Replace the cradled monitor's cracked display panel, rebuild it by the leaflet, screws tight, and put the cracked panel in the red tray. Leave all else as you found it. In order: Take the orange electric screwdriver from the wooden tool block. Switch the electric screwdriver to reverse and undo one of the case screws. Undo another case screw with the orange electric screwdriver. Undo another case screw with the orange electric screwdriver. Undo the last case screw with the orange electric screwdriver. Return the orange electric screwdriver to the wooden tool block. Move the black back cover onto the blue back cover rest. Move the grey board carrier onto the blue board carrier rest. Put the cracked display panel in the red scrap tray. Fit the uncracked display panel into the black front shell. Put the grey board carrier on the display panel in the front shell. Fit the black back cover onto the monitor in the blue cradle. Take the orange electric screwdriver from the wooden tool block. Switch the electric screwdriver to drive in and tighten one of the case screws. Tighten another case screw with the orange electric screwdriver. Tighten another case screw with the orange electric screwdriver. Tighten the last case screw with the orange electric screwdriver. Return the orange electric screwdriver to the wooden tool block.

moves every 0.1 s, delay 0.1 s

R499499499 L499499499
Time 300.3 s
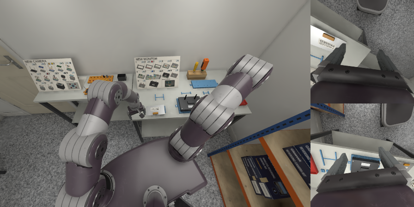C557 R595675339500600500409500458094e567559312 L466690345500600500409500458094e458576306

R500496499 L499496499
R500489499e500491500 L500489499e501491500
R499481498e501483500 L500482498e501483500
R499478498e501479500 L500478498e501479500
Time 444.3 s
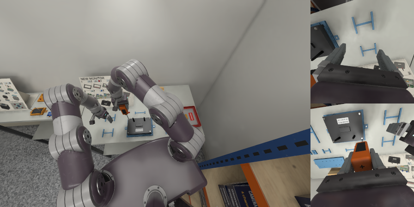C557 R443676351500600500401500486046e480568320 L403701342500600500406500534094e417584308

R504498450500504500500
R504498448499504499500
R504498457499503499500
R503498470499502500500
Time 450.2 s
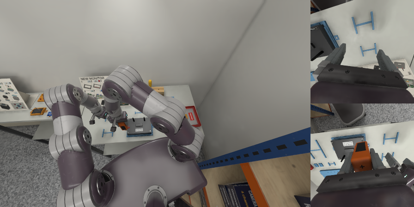C557 R445681323500600500401500486046e477564307 L403701342500600500406500534094e417584309

hold
R501496498
R501494499
R501490500
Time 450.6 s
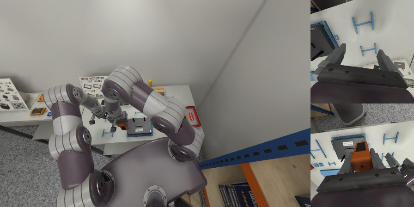C557 R445681323500600500401500486046e477563306 L403701342500600500406500534094e417584308

R501487501
R503489501
R506493500
R518496501
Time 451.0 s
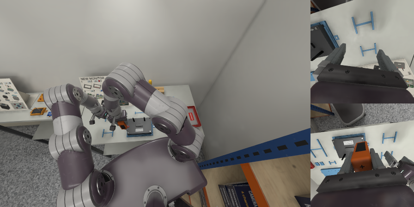C557 R445676323500600500401500485046e479561305 L403701342500600500406500534094e417584308

R531498502500501500500
R541498502500502500500
R547498502500503499500
R549498503500503499500
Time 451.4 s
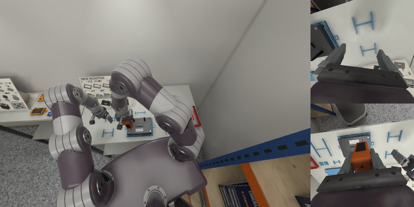C557 R457676324499600500401499487046e485557307 L403701342500600500406500534094e417584309

R549499503500503499500
R549499502
R547498502500502499500
R537498501500502499500
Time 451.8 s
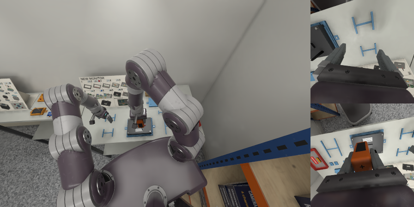C557 R474676326499600500400499491046e495553310 L403701342500600500406500534094e417584309

R526499501
R513499500
hold
hold
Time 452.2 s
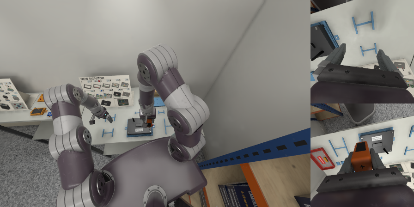C557 R488676327500600500400500493046e501551312 L403701342500600500406500534094e417584309

hold
R501502499500501500500
R502506498
R501506498
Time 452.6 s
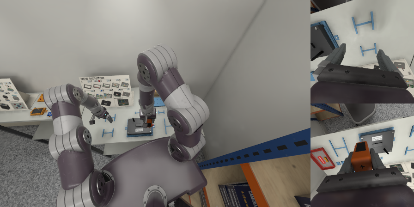C557 R489676327500600500400500493046e501552313 L403701342500600500406500534094e417584309

R500505498
R500505498
R501505498
R501503499
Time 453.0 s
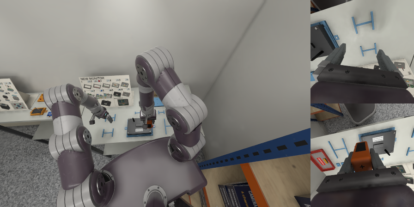C557 R489679326501600500400500494046e499554314 L403701342500600500406500534094e417584308

R501503499
R501504499
R501505499
hold
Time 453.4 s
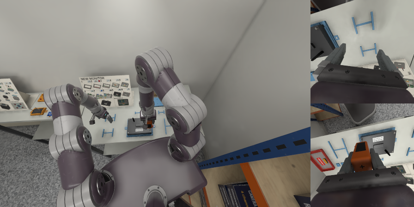C557 R489680327501600500400501493047e499554315 L403701342500600500406500534094e417584309

R501506499
hold
hold
hold
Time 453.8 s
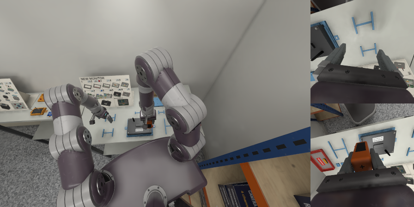C557 R489680327501600500400500493047e499555316 L403701342500600500406500534094e417584309

R501506499
hold
hold
hold
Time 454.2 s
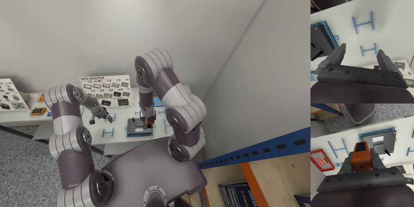C557 R489680327501600500400501493047e499555316 L403701342500600500406500534094e417584309

hold
hold
R502506499
hold
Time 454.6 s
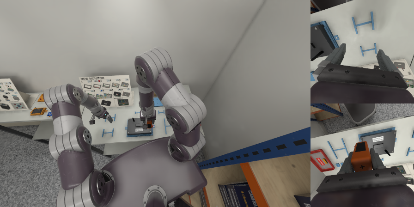C557 R489680327500600500400500493047e499555316 L403701342500600500406500534094e417584309

hold
hold
R501505498
R501505498
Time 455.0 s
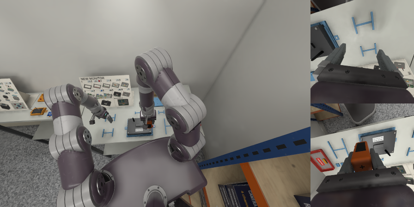C557 R489681327500600500400500493047e498555316 L403701342500600500406500534094e417584309

hold
hold
hold
hold
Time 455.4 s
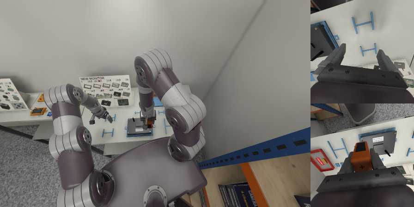C557 R489681327501600500400501493047e498555316 L403701342500600500406500534094e417584309

hold
hold
hold
hold
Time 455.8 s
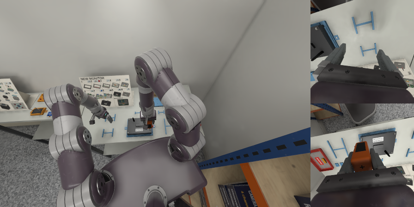C557 R489681327500600500400500491047e498555316 L403701342500600500406500534094e417584309

R501504498500503500500
hold
R501504499500502500500
R501504499500500500500
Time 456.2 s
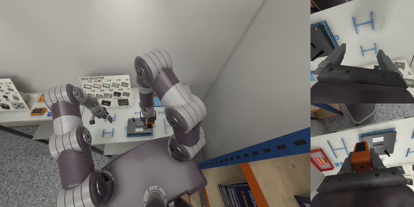C557 R489681327500600500400500492047e498555316 L403701342500600500406500534094e417584309

R501504499500498500500
R501504499500496500500
R501504499500496500500
R501501498500497500500
